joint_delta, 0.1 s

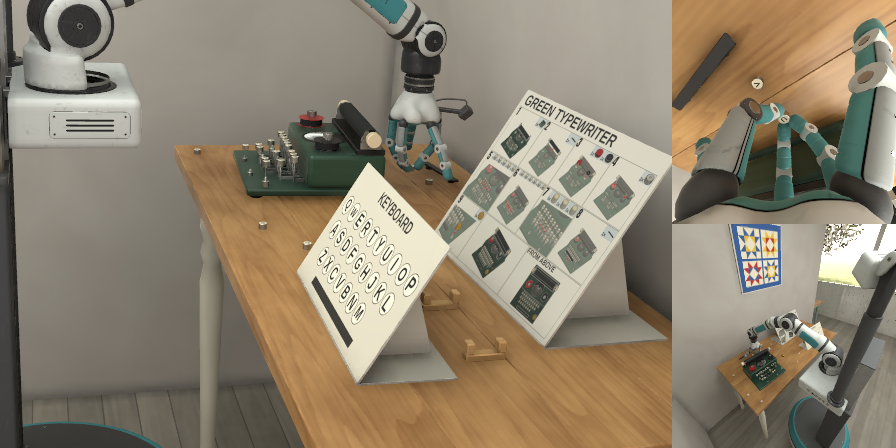R joints -12 57 67 0 56 -171, 723 145 48, 0 0 -100, -100 -5 0, 12, tips 0 -13 146, 101 -33 138, 8 11 146, -9 12 146, -106 -35 136. Torso joints 669. Base. Camera 26 -1667 580, 27 90 -33, 96 -27 7

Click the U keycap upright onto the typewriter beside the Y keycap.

R497433529500539503488t500502499i500500500m499498499r502498499l499500500 B500500500
